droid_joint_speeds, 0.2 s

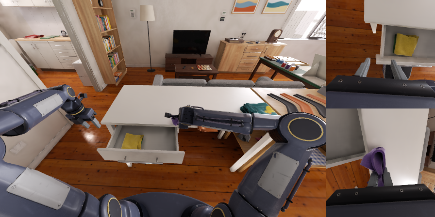R joints 20 40 63 110 -93 64 -9, 529 -83 922, 63 0 -77, 77 0 63, 12. L joints 30 8 9 90 -14 71 -18, 417 409 962, 10 -9 -99, 0 -100 9, 56. Torso joints 405. Base. Camera 56 5 1427, 75 4 -66, 5 -100 0

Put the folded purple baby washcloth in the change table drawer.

[-0.09, 0.01, 0.13, -0.55, 0.84, 0.38, -0.75, 0.94, 0.00, 0.00, 0.00, 0.00, 0.00, 0.00, 0.00, 0.49, 0.000, 0.000, 0.000, 0.00]
